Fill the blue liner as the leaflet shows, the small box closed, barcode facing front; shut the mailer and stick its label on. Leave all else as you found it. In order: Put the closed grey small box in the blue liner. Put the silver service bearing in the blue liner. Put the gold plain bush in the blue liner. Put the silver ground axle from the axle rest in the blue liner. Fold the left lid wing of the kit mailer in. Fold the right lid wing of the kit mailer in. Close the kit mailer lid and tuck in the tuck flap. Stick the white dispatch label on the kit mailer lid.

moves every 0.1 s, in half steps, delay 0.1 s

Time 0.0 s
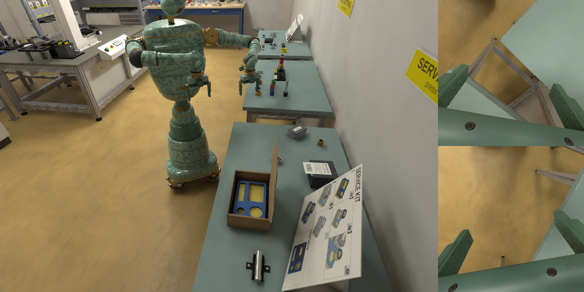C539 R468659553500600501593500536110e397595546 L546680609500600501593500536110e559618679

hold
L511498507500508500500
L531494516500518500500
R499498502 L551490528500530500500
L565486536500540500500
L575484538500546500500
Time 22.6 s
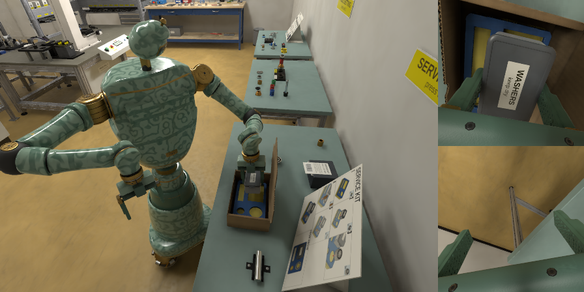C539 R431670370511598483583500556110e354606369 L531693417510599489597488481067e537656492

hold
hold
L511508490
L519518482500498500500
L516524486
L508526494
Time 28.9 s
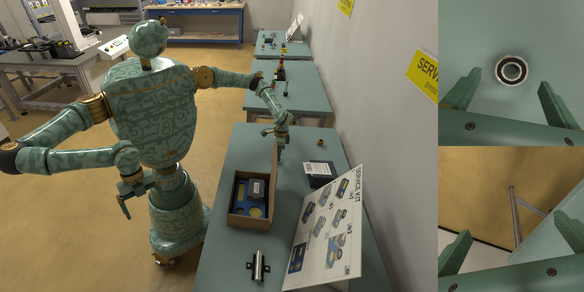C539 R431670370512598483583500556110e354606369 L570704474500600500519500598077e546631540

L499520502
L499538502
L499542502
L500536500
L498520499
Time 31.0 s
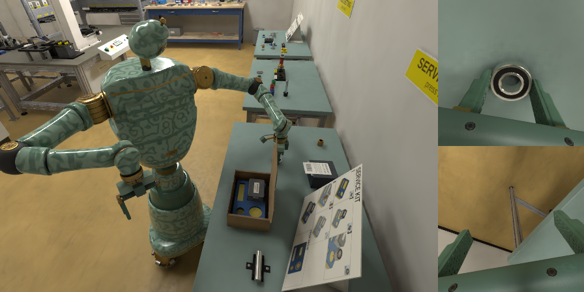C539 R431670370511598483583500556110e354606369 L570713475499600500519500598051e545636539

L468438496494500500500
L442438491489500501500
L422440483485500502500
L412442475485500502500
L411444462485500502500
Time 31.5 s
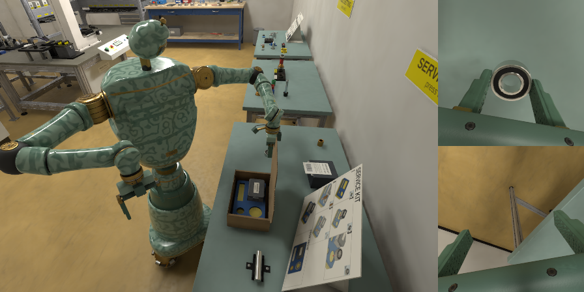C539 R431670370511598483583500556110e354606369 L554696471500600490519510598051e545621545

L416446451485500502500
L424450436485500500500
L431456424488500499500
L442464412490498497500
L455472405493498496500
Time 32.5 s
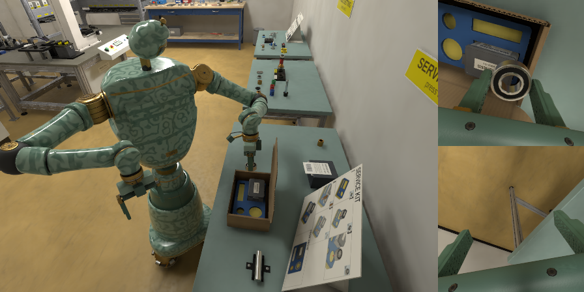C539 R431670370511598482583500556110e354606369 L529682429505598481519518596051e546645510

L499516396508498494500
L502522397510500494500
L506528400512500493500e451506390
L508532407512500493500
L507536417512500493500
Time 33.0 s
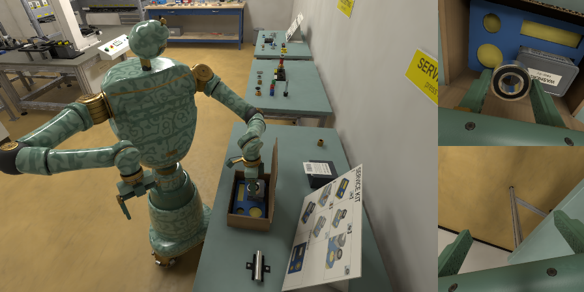C539 R431670370511598482583500556110e354606369 L530688401511599492519506598051e537647479

L507540442509500496500
L504544468
L503544488501500498500
L502542501
L501528502
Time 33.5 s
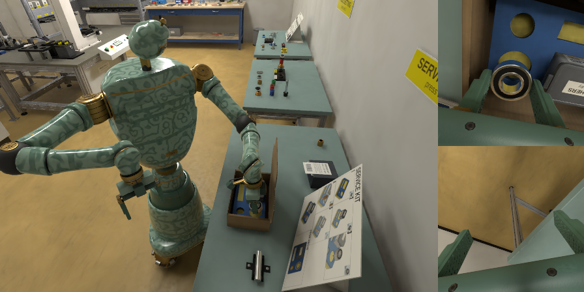C539 R431670370511598483583500556110e354606368 L531698390514599498519499598051e526647463

hold
hold
hold
hold
L501508504
L503516505
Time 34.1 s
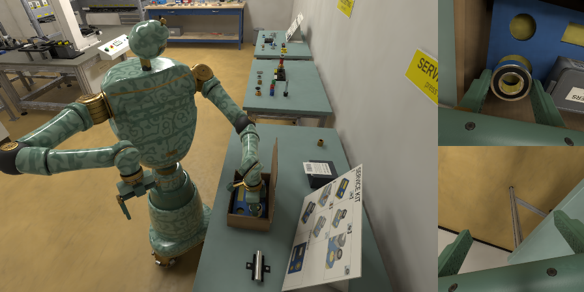C539 R431670370511598483583500556110e354606369 L531701390514599498519500598051e525649464

L503516505
L501512502
L495506503
L491502504499498502500
L493500502500498508500
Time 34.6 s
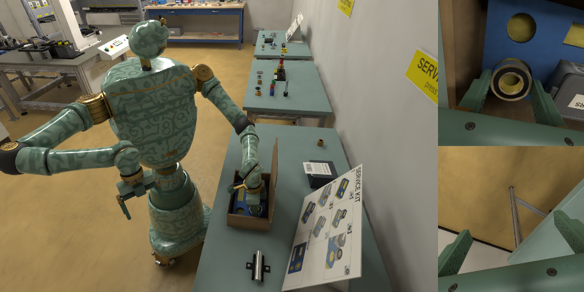C539 R431670370511598483583500556110e354606369 L531705391514599498519500598051e525650464

L498502501502500515500
L500502500504500518500
L502504499504500518500
L502506499
L504506499
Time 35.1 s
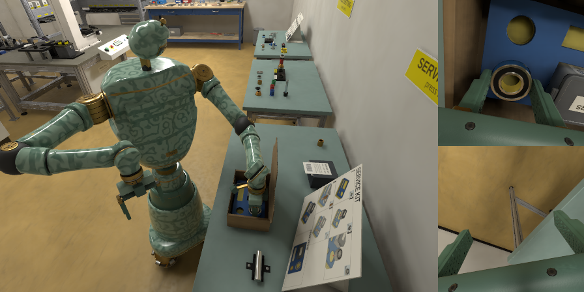C539 R431670370511598483583500556110e354606369 L531706391502600500518500598051e524649463

L502504501
hold
hold
L500500500499500502510
L500500500499500502505
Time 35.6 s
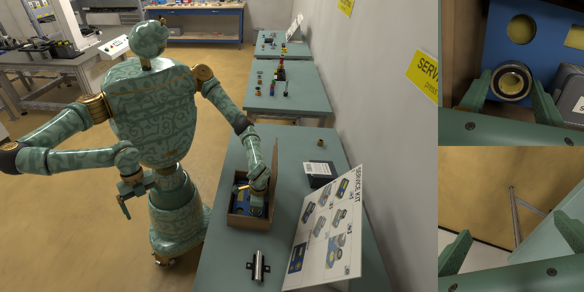C539 R431670370512598483583500556110e354606369 L531707391500600500519500598052e524649462

hold
hold
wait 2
L501488502
L501464502
L499442504
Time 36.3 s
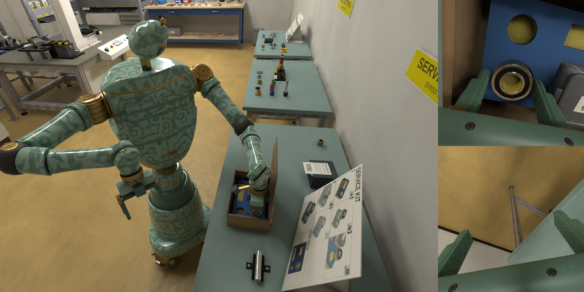C539 R431670370511598483583500556110e354606369 L531706391500600500518500598056e524649463

L497438512
L495446534
L492454560
L492462585502502501500
L492468599504502501500
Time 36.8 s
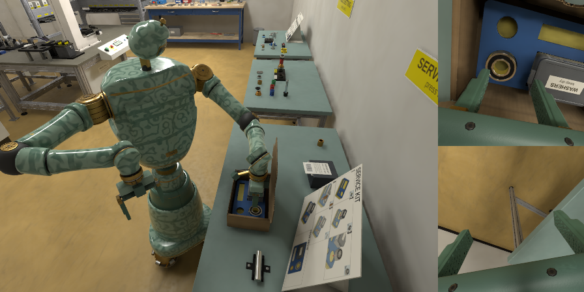C539 R431670370512598483583500556110e354606369 L530692397500600499518501598056e532647469

L493472606
L496474609
L502476610505500503500
L506476609e533476594
L513478609e526476598
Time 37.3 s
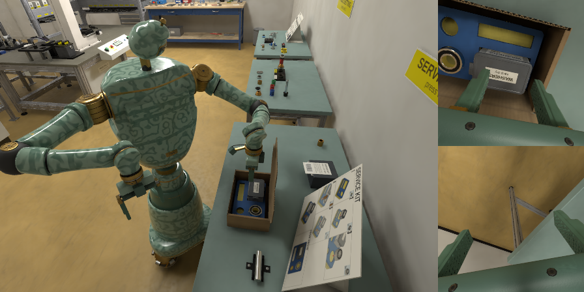C539 R431670370512598483583500556110e354606369 L530684424500600500519500598056e545643493

L519480608504500501500e520470603
L526484606e516464605
L533486604e507460607
L541488602
L551492598
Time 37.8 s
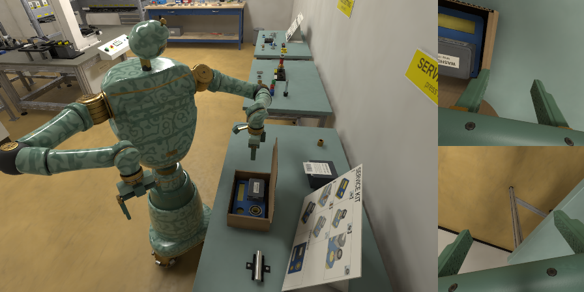C539 R431670370512598483583500556110e354606369 L535679452499600502519498598056e550635521

L560496593
L568498586
L577500578
L583502570
L587506562
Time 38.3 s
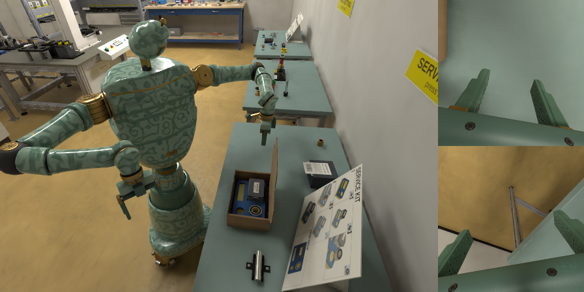C539 R431670370512598483583500556110e354606369 L552678475499600502519498598056e546616545

L591510555
L597512548498500499500
L599512541
L600514535499502498500
L602518527
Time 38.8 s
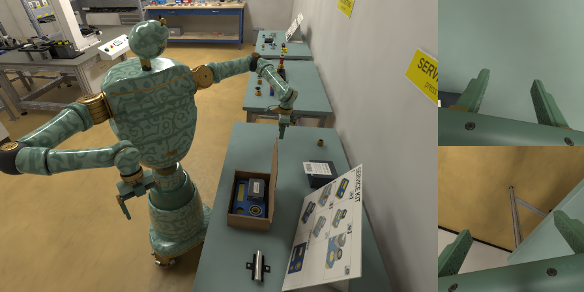C539 R431670370512598483583500556110e354606369 L577681489498600502519499598056e544608550

L603518523499500498500
L601518516
L586518512499500498500
L564514507
L541508502
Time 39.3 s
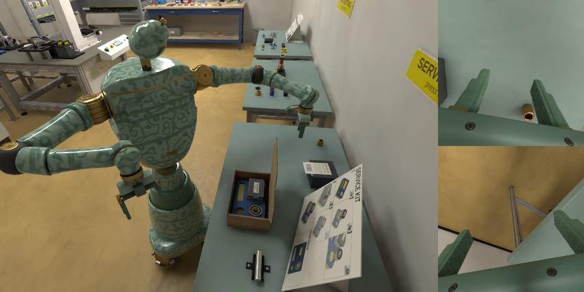C539 R431670370512598483583500556110e354606369 L603685495499600500520500598056e548622540

hold
L502502499
hold
hold
hold
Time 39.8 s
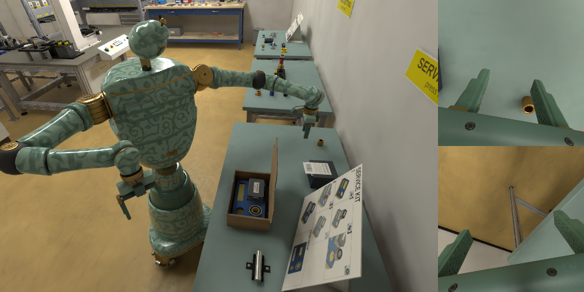C539 R431670370512598483583500556110e354606369 L608687495500600500520500598056e549626536

hold
L498498499
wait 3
B501504500
B504515501
L502502501 B509529501
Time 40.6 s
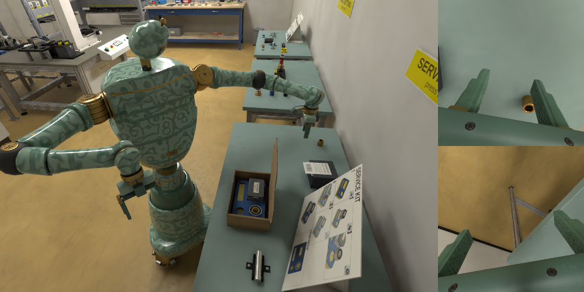C539 R432670370512598483583500556110e354606369 L609686495500600500520500598056e549626536

B513541501
B514548502
B514550502
B513544501
B510534501
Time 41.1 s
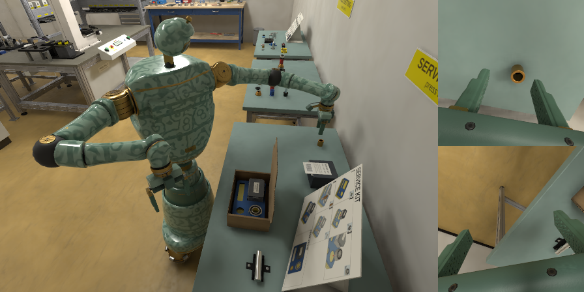C539 R456670378511598483583500556110e376606375 L632687504500600500519500598056e570626543

B506519501
hold
hold
hold
hold
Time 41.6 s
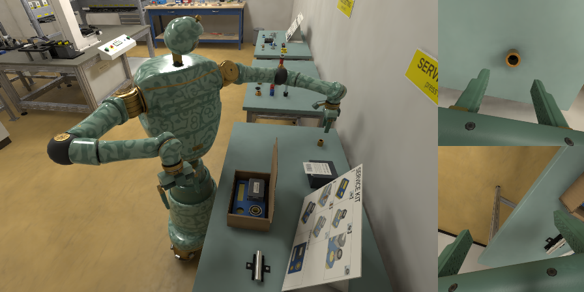C539 R462670379512598483583500556110e385606377 L638686506500600500519500598056e579626546

hold
hold
hold
hold
hold
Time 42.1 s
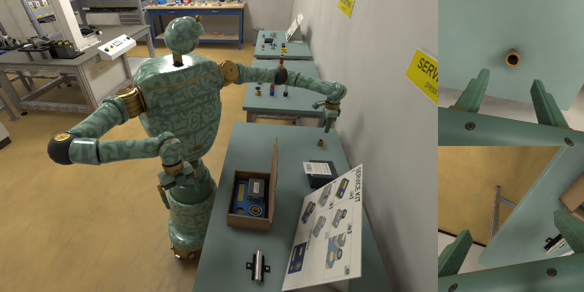C539 R463670379512598483583500556110e385606377 L638687506500600500519500598056e579626546

L499526502
L499552502500500500497
L499570504
L499574504
L499566504
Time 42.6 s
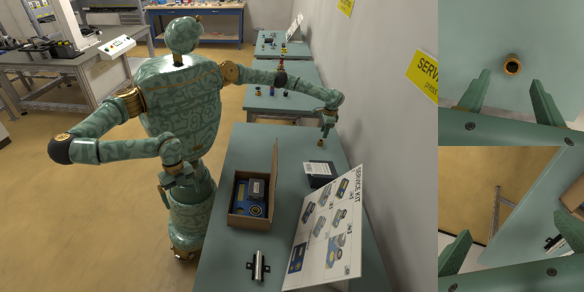C539 R463670379512598483583500556110e385606377 L638698506500600500519500598053e578630545

L499552502
L500540500
L500532500
L500518500
hold
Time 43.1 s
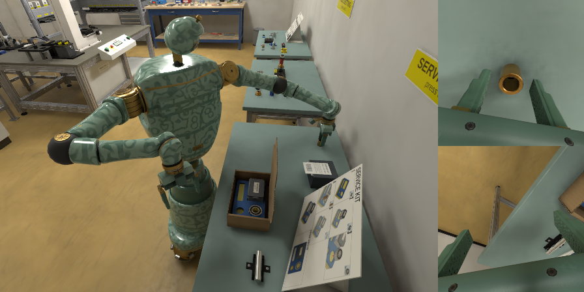C539 R463670379512598483583500556110e385606377 L638710507500600500519500598053e578636541

hold
L498498499500500500460
L500498500500500500460
L500500500500500500464
hold
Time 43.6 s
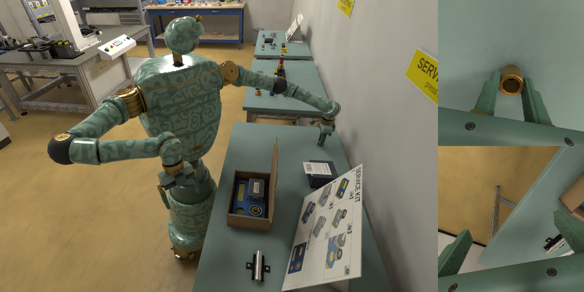C539 R463670379512598483583500556110e385606377 L638710507500600500519500598029e577637541

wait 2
L496474499
L489452495498502499500
L466444487499506496500
L439454473499510496500
L417460463499514496500
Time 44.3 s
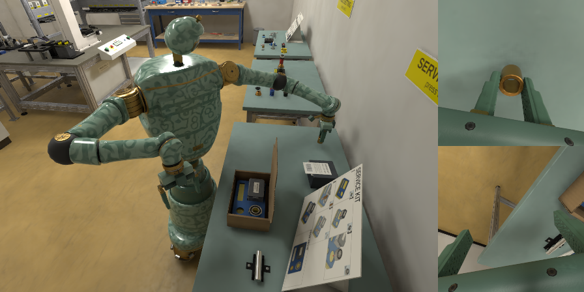C539 R463670380512598483583500556110e385606377 L636703505502600500521500598029e577631546

L404466456497516495500
L398468454498518493500
L398468454498518493500
L401468453497520495500
L401468451497522495500
